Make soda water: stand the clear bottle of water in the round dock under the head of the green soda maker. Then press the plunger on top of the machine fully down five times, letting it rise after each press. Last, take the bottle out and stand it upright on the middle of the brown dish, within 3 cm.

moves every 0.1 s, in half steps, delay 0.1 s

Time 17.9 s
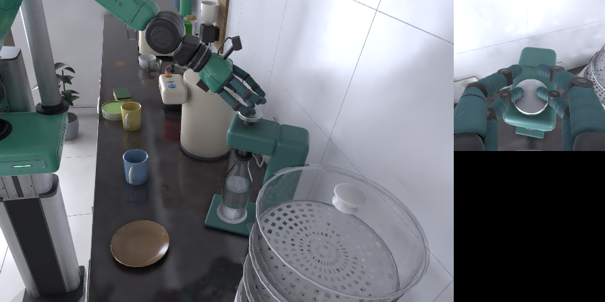C536 R526592425585553498498500400018t518483647i518516646m482517647r482483647e406524428

R500520500r500499500
hold
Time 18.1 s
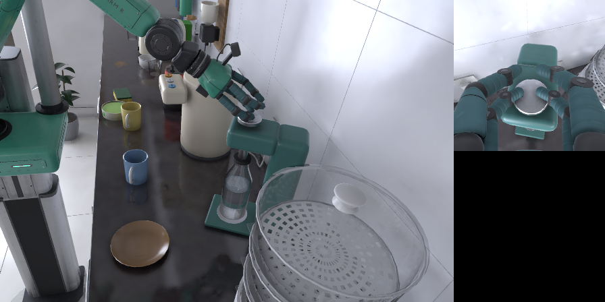C536 R526593425585552498498500400018t518483647i518516646m482517647r482484647e407524428

Rr500499500
R500512500
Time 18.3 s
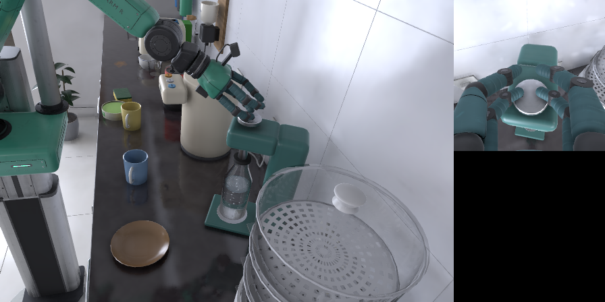C536 R526593425585552498498500400018t518483647i518516646m482517647r482483647e407524428

R500488502
R500462502
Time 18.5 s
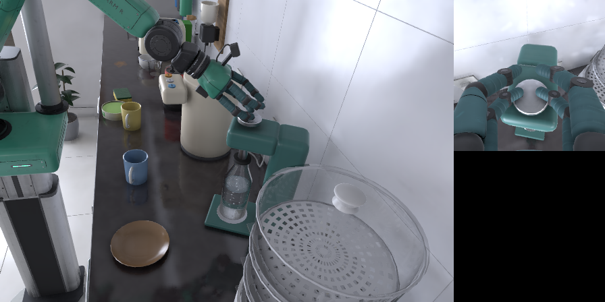C536 R526593425585552498498500400018t518483647i518516646m482517647r482483647e406524428

R500458500m500501500
R498478500
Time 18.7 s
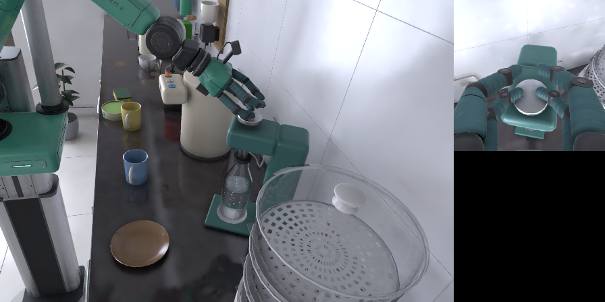C536 R526589425585553498498500400018t518483647i518516646m482517647r482483647e404523428

R500516500
R502540501
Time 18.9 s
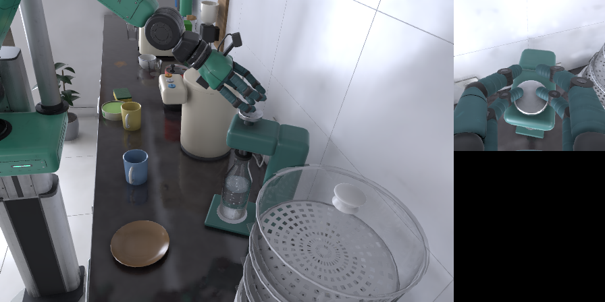C536 R526588425585553498498500400018t518483647i518516646m482517647r482483647e405523428

R502544500
R500534500
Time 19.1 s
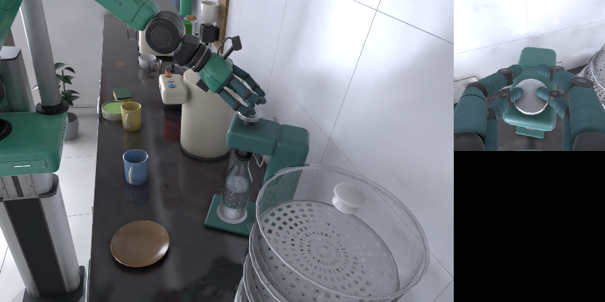C536 R526592425585553498498500400018t518483647i518516646m482517647r482483647e406524428

R500520500m500499500
hold
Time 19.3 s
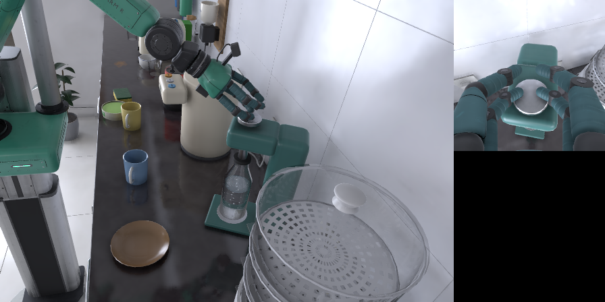C536 R526593425585552498498500400018t518483647i518516646m482517646r482483646e407524428

hold
R500512500
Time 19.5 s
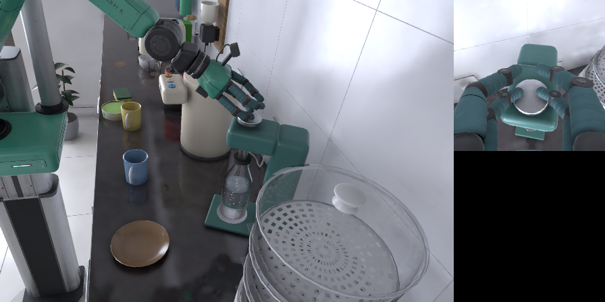C536 R526593425585552498498500400018t518483647i518516646m482517646r482483646e407524428

R500488500
R500462500
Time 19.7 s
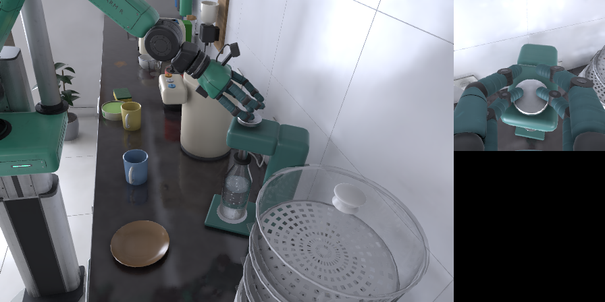C536 R526593425585552498498500400018t518483647i518516646m482517646r482483646e406524428

R500458500
R500478500
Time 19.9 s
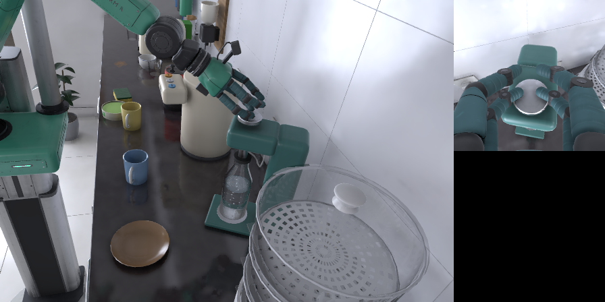C536 R526588425585553498498500400018t518483647i518516646m482517646r482483647e404523428

R500516502
R502540501
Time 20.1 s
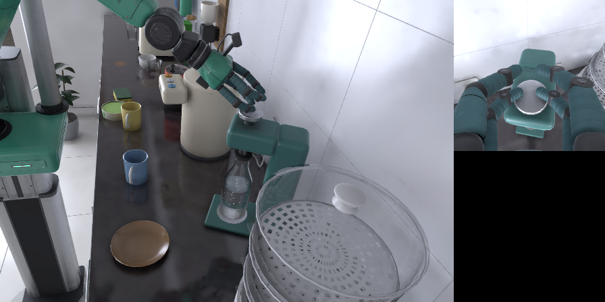C536 R526588425585553498498500400018t518483647i518516646m482517646r482483647e405523428

R500544500
R500534500
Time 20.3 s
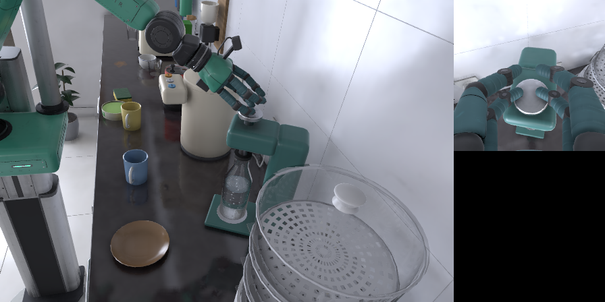C536 R526592426585553498498500400018t518483647i518516646m482517646r482483647e406524428

R500520500
R500516500m500501500
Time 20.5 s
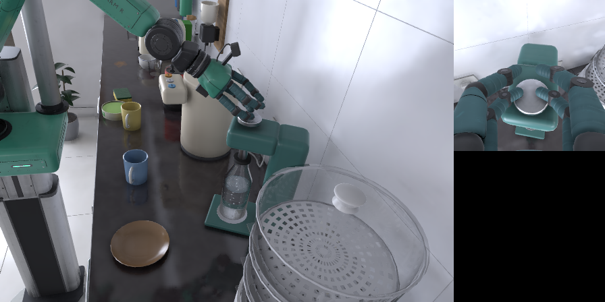C536 R526593426585552498498500400018t518483647i518516646m482517646r482483646e407524428

hold
hold
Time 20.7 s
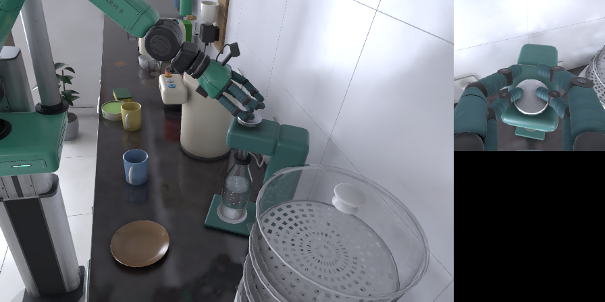C536 R526593426585552498498500400018t518483647i518516646m482517646r482483646e407524428

R500494498r500500501
R496472499t500494500i500506501m500507501r500494501
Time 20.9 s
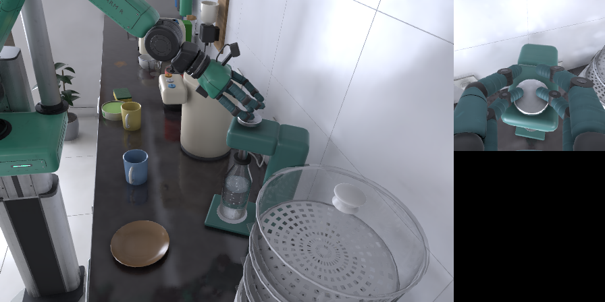C536 R526593426585553498498500400018t518483647i518516646m482517646r482483646e406524428

R477456499t500482499i500518500m500521500r500479500
R449454502t500472499i500529500m500534499r500463498
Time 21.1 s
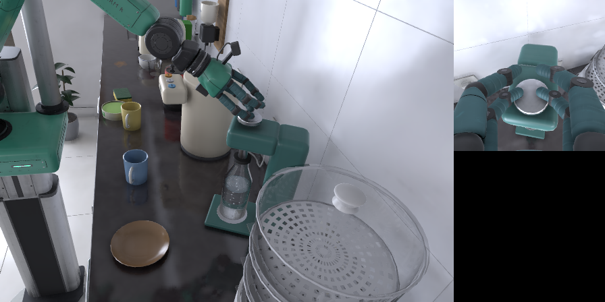C536 R526590426585553498498500400024t518479647i518520647m482520647r482481647e404523428

R416472501500500502500t500466500i500536500m500543498r500453496
R396492502t500475500i500528499m500527499r500472498
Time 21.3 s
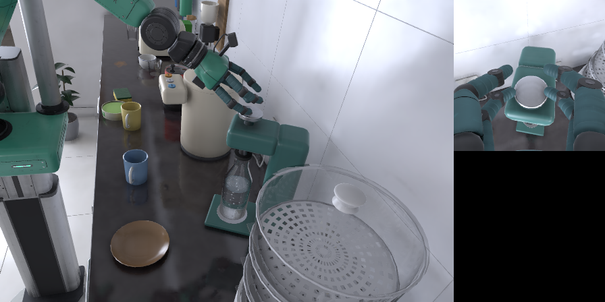C536 R518586426584553499498500400074t518454647i518544648m482549647r482449646e397519428

R398532501i500516499m500511500r500490500
R414566501
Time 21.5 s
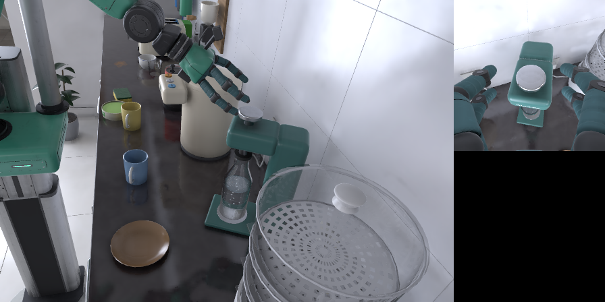C536 R510586426584554498498500400098t518443647i518556647m482561646r482437645e389516428

R447598502
R476612502t500499500m500499500r500502501
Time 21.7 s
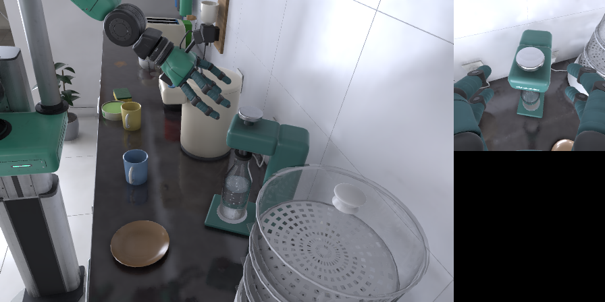C536 R503593426584554499498500400103t518441647i518559647m482561647r482439646e389516428

R492622500
R498624500
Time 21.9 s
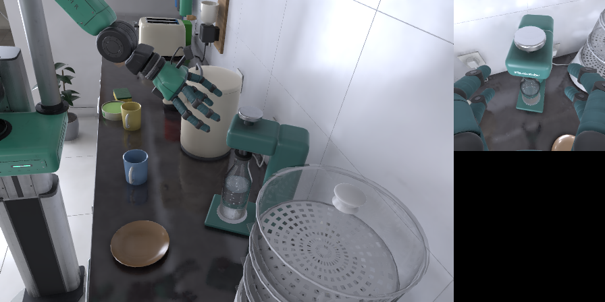C536 R501604426584554499498500400103t518440647i518560647m482560647r482440646e395518428

R498624500
R498624500500500498500
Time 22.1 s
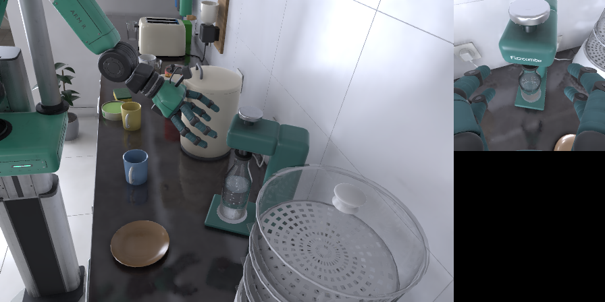C536 R501615426584554499498500400104t518440647i518560647m482560647r482440647e404523428

R498624500
R498622500
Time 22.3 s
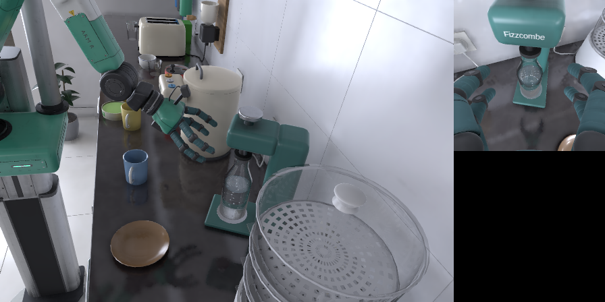C536 R500627426584553499498500400104t518440647i518560647m482560647r482440647e413528428

R498618500
R498608500500500498500
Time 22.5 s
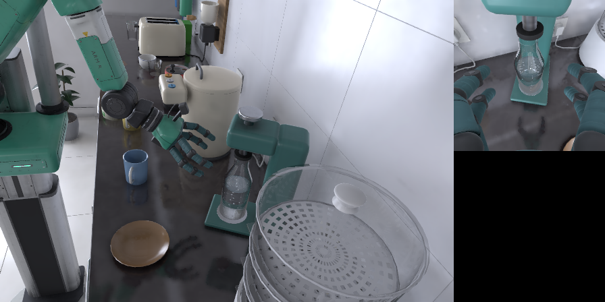C536 R500641426585553499498500400104t518440647i518560647m482560647r482440647e422536427

R500584500
R500558500
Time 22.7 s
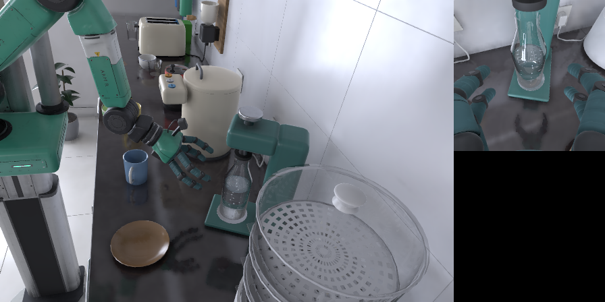C536 R500649426585553498498500400104t518440647i518560647m482560647r482440647e429543427

R500528500
R498512500
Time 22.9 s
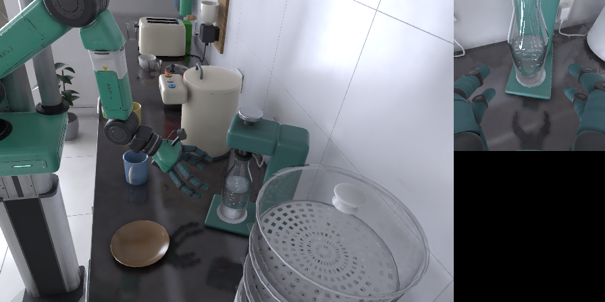C536 R500653426585553498498500400104t518440647i518560647m482560647r482440647e432546427

hold
hold
